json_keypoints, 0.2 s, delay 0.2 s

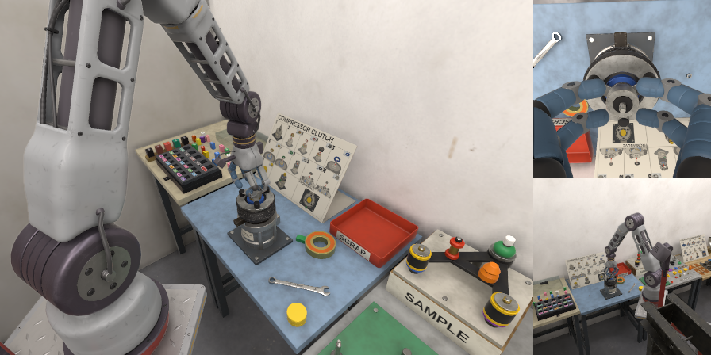R 644 -191 215, 1 1 -100, 75 66 1, 29, tips 18 -23 131, 18 22 131, -18 22 131, -18 -22 131. Base. Camera -16 -313 709, 82 9 -56, 7 -100 -6
{"arm": {"points": [642.9, -191.5, 335.5, 625.6, -206.6, 215.2, 662.3, -174.5, 215.8], "thumb": [18.0, -22.8, 130.7], "index": [18.4, 22.0, 130.6], "middle": [-18.4, 22.4, 130.7], "ring": [-18.4, -22.4, 130.6]}, "base": [0.0, 0.0, 0.000]}

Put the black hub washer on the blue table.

{"arm": {"points": [642.4, -191.3, 321.7, 630.4, -201.7, 201.5, 656.0, -179.3, 201.9], "thumb": [18.0, -15.8, 130.7], "index": [18.4, 12.8, 130.6], "middle": [-18.4, 13.1, 130.7], "ring": [-18.4, -14.1, 130.6]}}
